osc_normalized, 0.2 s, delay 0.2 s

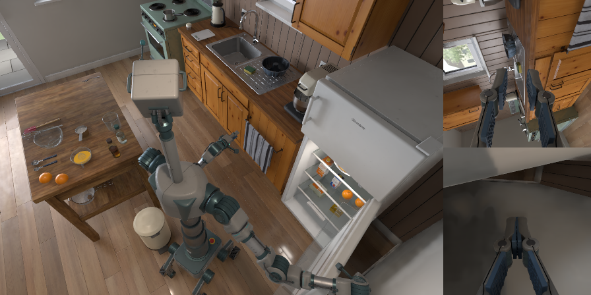R 207 -855 1041, 57 -11 -82, 80 -15 58, 0. L 561 66 1103, 97 -3 -26, -25 20 -95, 24. Base. Camera -381 -519 2358, 50 37 -78, 59 -81 -1

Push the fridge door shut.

[0.007, 0.130, 0.000, 0.000, 0.000, 0.000, 0.99, 0.000, 0.000, 0.000, 0.000, 0.000, 0.000, 0.50, 0.000, 0.000, 0.000]
